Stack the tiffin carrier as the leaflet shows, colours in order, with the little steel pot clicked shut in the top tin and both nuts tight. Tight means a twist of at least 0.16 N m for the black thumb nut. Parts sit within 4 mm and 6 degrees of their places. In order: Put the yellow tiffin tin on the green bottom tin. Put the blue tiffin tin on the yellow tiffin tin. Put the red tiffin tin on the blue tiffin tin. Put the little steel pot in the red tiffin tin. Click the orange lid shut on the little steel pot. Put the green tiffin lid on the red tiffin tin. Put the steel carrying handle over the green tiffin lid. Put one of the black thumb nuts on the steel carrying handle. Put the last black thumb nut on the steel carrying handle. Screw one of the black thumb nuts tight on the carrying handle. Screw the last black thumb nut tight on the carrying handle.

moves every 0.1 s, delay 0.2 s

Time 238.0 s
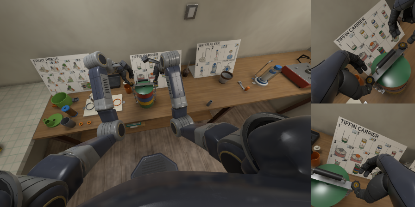C557 R500612375478598501502499600035t515522624i524572626m506572625r490540566l478539560e530616293 L458613369522598496477501403034t516478624i523429625m506428626r490460566l479461560e451609284

R546489490508496493500t500475498i499522499m500525499 L461494516505493505500t501524499i500478500m500475499
R549493490509496493500t500482498i499515499m500518500 L457498509505492505500t500519498i500485499m500482499
R549494490508496493500t500490498 L455498496506492506500i500493499e491506495
R549494489508495493500i500504499m500503500 L458497481506492506500t500504499i500495499
R549494489508495493500 L463495470506493505500
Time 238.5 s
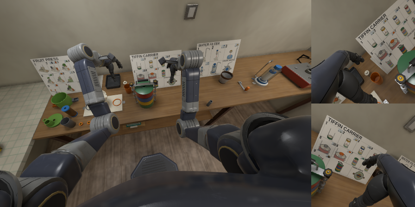C557 R524605371489598514494485599096t515489623i523603625m507605626r490540566l478539560e537619292 L437608376513599505489507401096t515510623i524398625m506395625r490460566l479461560e445604289

R548494490508496493500 L466494464505493505500
R545495491508496493500 L468494462505493505500
R539496492507497494500 L468495462505493505500
R532496493505498495500 L468495463504493505500
R523497495504498497500 L467495463504493505500
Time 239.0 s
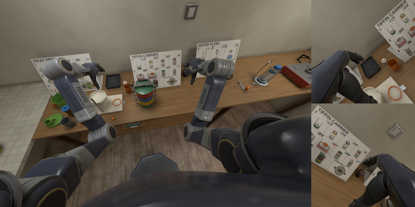C557 R550602366501596529483472594096t515488623i523604625m507606626r490540566l478539560e546623286 L417605360502598518502518402096t515512623i524394624m506394625r490460566l479461560e441613280

R515498496503499498500 L467495463504494505500
R509499497 L469495464504494505500
R503499498500500499500 L471495466504494504500
L475496471504494503500
L480497477503495503500
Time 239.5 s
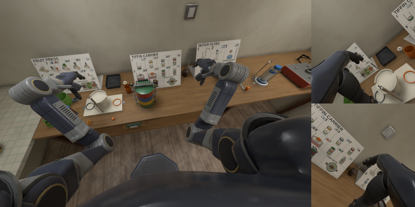C557 R560600365504594534480468592096t515488623i523604625m507606626r490540566l478539560e549623284 L398602340490596526512527404096t515512623i524394624m506394625r490460566l479461560e438620270

L485498483502497503500
L490498488501498502500
L495498493
R501500499
hold
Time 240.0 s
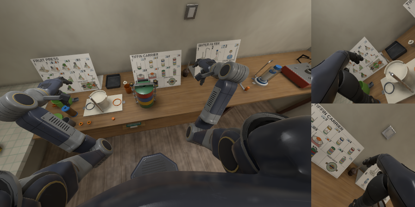C557 R560600365505594534479468592096t515488623i523604625m507606626r490540566l478539560e549623284 L389601330483594530517532407096t515512623i524394624m506394625r490460566l479461560e436622265

L500500499
hold
hold
hold
hold
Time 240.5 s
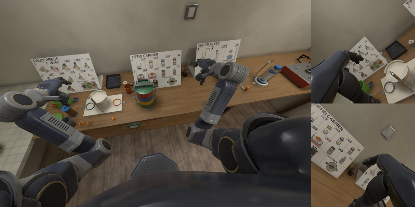C557 R560601365505594534480468592096t515488623i523604625m507606626r490540566l478539560e549623284 L389601330483594529517532407096t515512623i524394624m506394625r490460566l479461560e436622265

hold
hold
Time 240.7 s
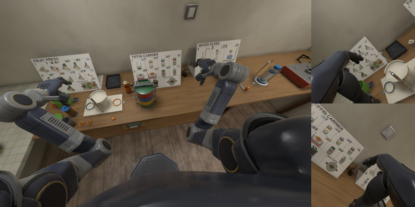C557 R560601365505594534480468592096t515488623i523604625m507606626r490540566l478539560e549623284 L389601330483594529517532407096t515512623i524394624m506394625r490460566l479461560e436622265

hold
hold
hold
hold
hold
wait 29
done
